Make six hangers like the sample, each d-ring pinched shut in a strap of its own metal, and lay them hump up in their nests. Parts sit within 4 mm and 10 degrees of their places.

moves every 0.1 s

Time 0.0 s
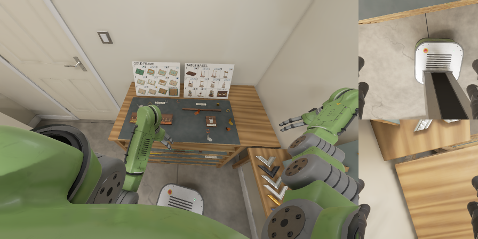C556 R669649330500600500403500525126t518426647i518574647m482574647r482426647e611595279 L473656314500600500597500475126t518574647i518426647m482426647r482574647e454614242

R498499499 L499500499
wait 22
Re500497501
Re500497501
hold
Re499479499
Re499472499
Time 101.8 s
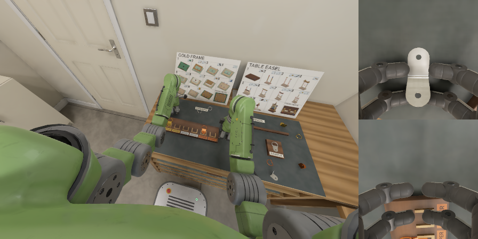C556 R566657327500600500471500404008t518488630i518512630m482512631r482488631e556615253 L492668380500600500517500402019t518518630i518483630m482485630r482514630e472623307

L500498498t500493497i500510495m500508495r500492495
L500496499m500506497r500494497
L500495499t500493497i500512495m500504499r500496499
hold
L500498499t500492496
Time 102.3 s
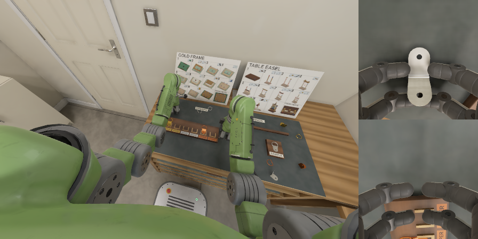C556 R566656327500600500471500404008t518488630i518512630m482512631r482488631e556615253 L493667379500600500517500402018t518517631i518484631m482492627r482507627e472623307

Li500511495
Lt500493496i500509495m500499500r500501500
R499499500t500497500i500504500m500504500r500497500 Lt500494497i500508496m500498501r500502501
R495499506500497500500t500491500i500509500m500509500r500491500 Lt500495497i500507497m500497501r500503501
R490500514500493500500t500486502i500514501m500514500r500487500 Li500506497
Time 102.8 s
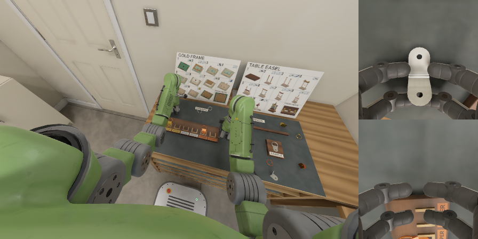C556 R566656328500600500472500404015t518484631i518515630m482515631r482485631e556615254 L493667380500600500517500402018t518517631i518484631m482491628r482508628e472623308

R483500523500489500500m500511500r500489500 Lm500498501r500502501
R478499531501487500500t500494501i500507500
R472499539501483500500 Li500508496m500501500r500499500
R469500545501480500500t500500499 Lt500494497m500502499r500498499
R466499549501479500500t500500499 Li500509496
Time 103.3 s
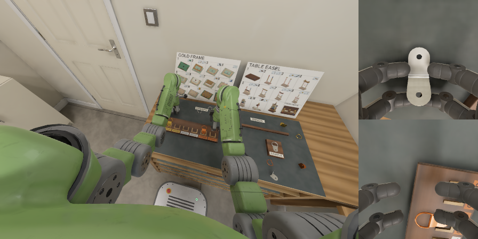C556 R554657345500600499498499400037t518474632i518526631m482526631r482474631e553611270 L493667380500600500517500402018t518517631i518483631m482490628r482509628e472623307

R466499550501479500500
R467499547501480500500t500500499
R471499542502481501500
R476499534502484501500
R480498528502487501500 Lt500495497i500508496m500499500r500501500
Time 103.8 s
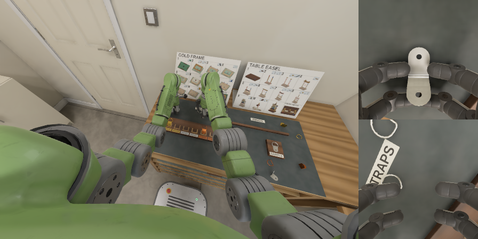C556 R539657368500600499531499405037t518474630i518526631m482526631r482474631e546600291 L493667379500600500517500402018t518517631i518483631m482491627r482508627e472623307

R485499521502491500500
R490499515501494500500 Lm500499501r500501501
R495500507501496501500
hold
R501500498501500500500
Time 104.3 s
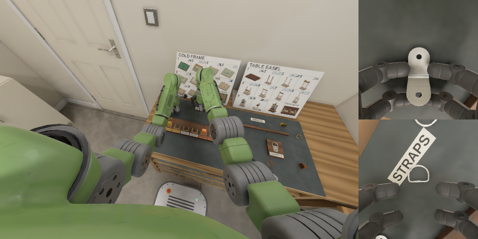C556 R534657375500600500541500409037t518474630i518526631m482526631r482474631e544595298 L493667379500600500517500402018t518517631i518483631m482490628r482509628e473623307

hold
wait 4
R501499498
hold
hold
hold
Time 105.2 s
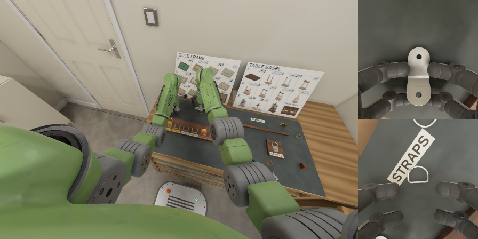C556 R534657375500600500541500409037t518474630i518526631m482526631r482474631e544595298 L493667379500600500517500402018t518517631i518483631m482490628r482509628e472623307

R500507498
R500515498
R500520498500499500500
R501520498
R500517498
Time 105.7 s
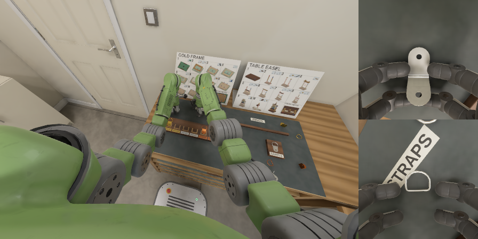C556 R534665375500600500542500409037t518474630i518526631m482526631r482474631e544598298 L493667379500600500517500402018t518517631i518483631m482490628r482509628e472623307

R500511498t500503500i500497500m500497500r500503500
R500505498t500505500i500495500m500495500r500505500
R501502498i500495500m500495500r500505500
Rt500503500i500495500m500495500r500505500
Rt500502500i500495500m500495500r500505500
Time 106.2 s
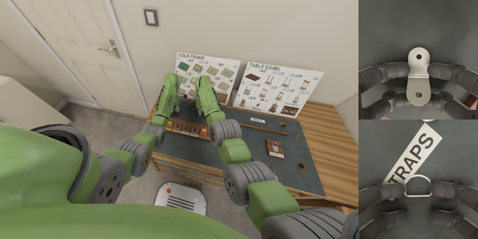C556 R534668375500600500542500409026t518479631i518521631m482520631r482480631e544599298 L493667379500600500517500402018t518517631i518483631m482490628r482509628e472623307

Rt500502500i500495500m500495500r500505500
Rt500500499i500497499m500498499r500502499
R500499498t500502498i500494497m500496497r500504497
R500498499t500505497i500491495m500493496r500507496 L500499499
R500497499t500505497
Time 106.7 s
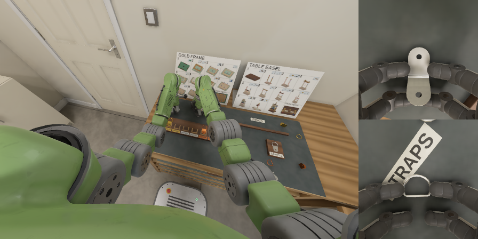C556 R534668375500600500542500409026t518478631i518520630m482513628r482487628e544599298 L493667379500600500517500402018t518517631i518483631m482490628r482509628e472623307

R500496498t500508497i500489496m500493498r500507498
hold
hold
R501499499m500500501r500500501
R501499499t500506497i500491496m500503501r500497501
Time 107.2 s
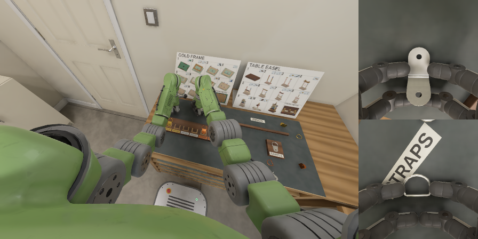C556 R534667375500600500542500409025t518479631i518520631m482508627r482492627e544599298 L493667379500600500517500402018t518517631i518483631m482490628r482509628e472623307

R501498499t500504497i500494497m500505502r500495502 L500498499
R500494498t500503498i500495498m500505502r500495502 L500492499
R500488498m500504502r500496502 L500486498
R500482498t500502499i500496498 L500480498500504500500
R501478498t500503499 L500477498500510500500
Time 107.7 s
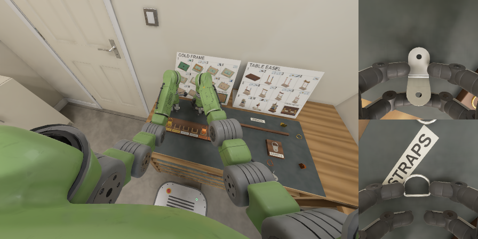C556 R534662375500600500542500409025t518478631i518520631m482514629r482486629e544598298 L492661379500600500514500401018t518517631i518483631m482490628r482509628e473621308

R501478498i500494498 L500479499500522501500
R501482498t500505498i500493497m500498499r500502499 L500484499500530501500
R500489498r500503499 L501491498500523500500
Ri500492497m500497499
R500499499
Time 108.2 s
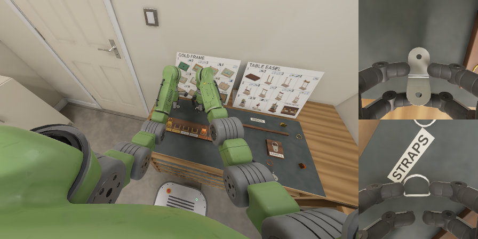C556 R534656375500600500542500409025t518478631i518519631m482512628r482488628e544595298 L493656379500600500482500402018t518517631i518483631m482490628r482509628e473619309

Rm500499500
Ri500493497m500501500r500499500
R501499498t500504498i500494497
Ri500495498m500502501r500498501 B498495500
Rm500502501r500498501 B495485500
L501498498 B492474500
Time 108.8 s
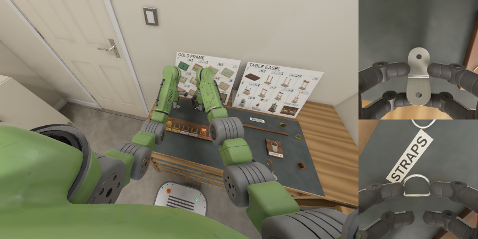C557 R535656374501600500542499409025t518478631i518519632m482513629r482487629e545595297 L493656379501600500482500402018t518517631i518483631m482490628r482509628e475618307

B488463500
B485454500
R503499496500500501500i500494497 L503497497500500501500 B482446500
Rm500499500r500501500 B481440500
L499499499 B479436500
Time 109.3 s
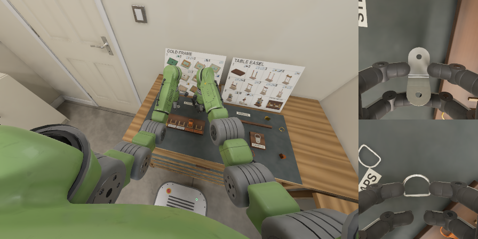C556 R534656375500600500542500409025t518478631i518519632m482514629r482487629e544595297 L493656379500600500482500402018t518517631i518483631m482490628r482509628e474618309

Ri500493497m500499499r500501499 B478434500
R500499499 B478433500
B479433500
B480437500
B481441500
